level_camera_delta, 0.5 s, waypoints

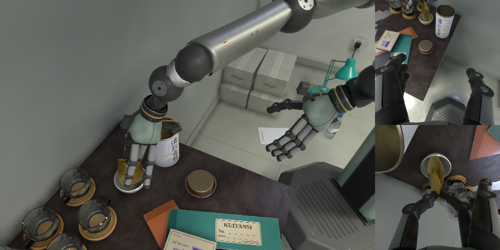R -152 588 426, -46 87 -18, 38 1 -92, 0, tips 0 -7 145, 23 88 141, 0 9 148, -23 78 145. L 216 530 467, -72 69 8, 11 0 99, 124, tips 0 72 145, 23 -70 147, 0 -70 147, -23 -70 147. Camera 719, 0 74 67, 100 0 0

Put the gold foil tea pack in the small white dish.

R502510499500500500500t500515492i500501500m500476487r500499500 L500500500500500500501t500500500i500501500m500500500r500500500
